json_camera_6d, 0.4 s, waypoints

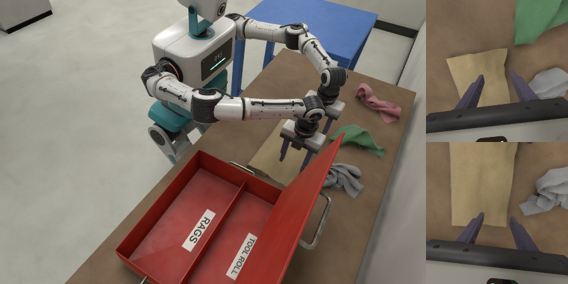R 281 73 1026, -1 65 76, 82 44 -37, 67. L 384 -39 1121, 0 65 76, 82 44 -37, 67. Base. Camera 904, 1 -65 -76
{"right": {"position": [0.281, 0.073, 1.026], "rotation": [0.574, -0.622, 0.532, 0.819, 0.443, -0.365], "gripper": 0.067}, "left": {"position": [0.384, -0.039, 1.121], "rotation": [0.573, -0.625, 0.529, 0.819, 0.439, -0.369], "gripper": 0.067}, "base": [0.000, 0.000, 0.000]}

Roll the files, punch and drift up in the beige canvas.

{"right": {"position": [0.254, 0.044, 1.022], "rotation": [0.574, -0.622, 0.533, 0.819, 0.441, -0.367], "gripper": 0.084}, "left": {"position": [0.357, -0.067, 1.117], "rotation": [0.573, -0.625, 0.530, 0.820, 0.439, -0.369], "gripper": 0.084}, "base": [0.000, 0.000, 0.000]}
